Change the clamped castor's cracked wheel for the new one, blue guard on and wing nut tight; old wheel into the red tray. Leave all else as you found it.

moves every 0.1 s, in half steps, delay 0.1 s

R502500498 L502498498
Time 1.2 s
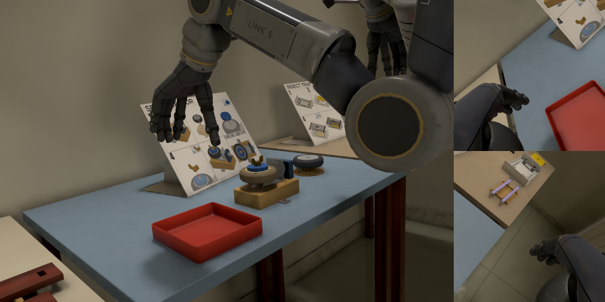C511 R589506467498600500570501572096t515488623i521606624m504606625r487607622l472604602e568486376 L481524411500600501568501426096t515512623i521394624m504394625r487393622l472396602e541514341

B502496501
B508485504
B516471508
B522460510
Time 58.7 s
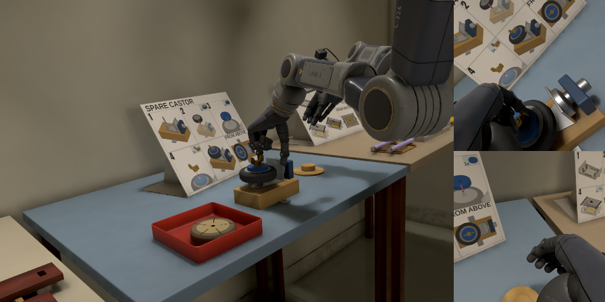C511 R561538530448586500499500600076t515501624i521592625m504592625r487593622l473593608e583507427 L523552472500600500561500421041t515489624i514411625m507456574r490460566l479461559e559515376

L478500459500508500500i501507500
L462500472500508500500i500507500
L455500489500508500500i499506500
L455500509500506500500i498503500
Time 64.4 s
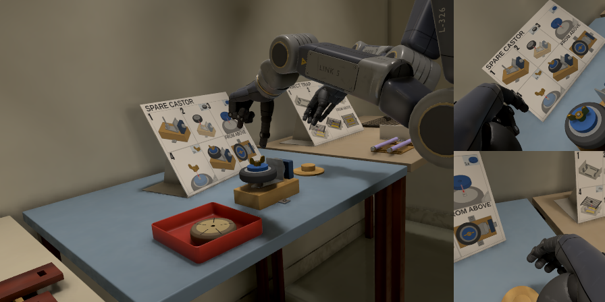C511 R561538530448586500499500600076t515501624i521592625m504592625r487593622l473593608e583507427 L508531454480593531543537418057t515503624i515405625m507456574r490460566l479461559e566519353

L489492479510500507500
L496496494
hold
hold
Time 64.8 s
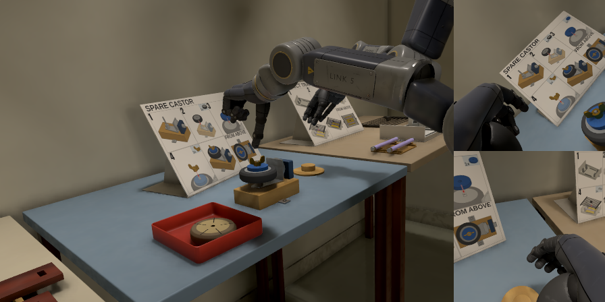C511 R561538530448586500499500600076t515501624i521592625m504592625r487593622l473593608e583507427 L505529449475589538541546421058t515503624i515404625m507456574r490460566l479461559e570519347

hold
hold
L504500498
hold
hold
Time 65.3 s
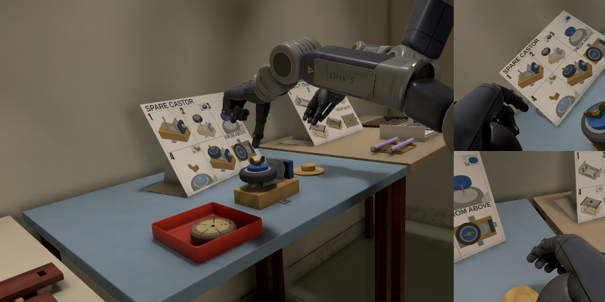C511 R561538530448586500499500600076t515501624i521592625m504592625r487593622l473593608e583507427 L505529449475589538541545421058t515503624i515404625m507456574r490460566l479461559e570519347

hold
hold
hold
hold
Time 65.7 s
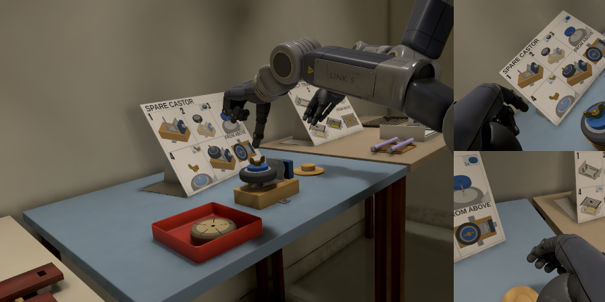C511 R561538530448586500499500600076t515501624i521592625m504592625r487593622l473593608e583507427 L506529449475589538541545421058t515503624i515404625m507456574r490460566l479461559e570519347

hold
hold
hold
hold
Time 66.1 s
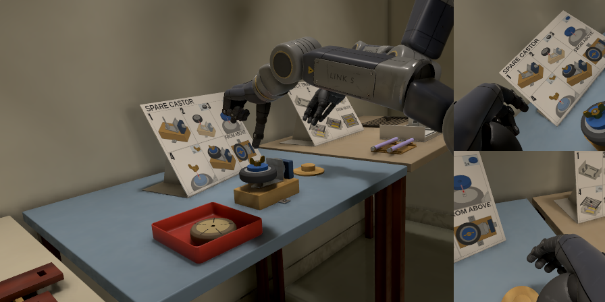C511 R561538530448586500499500600076t515501624i521592625m504592625r487593622l473593608e583507427 L506529449475589538541545421058t515503624i515404625m507456574r490460566l479461559e570519347

done
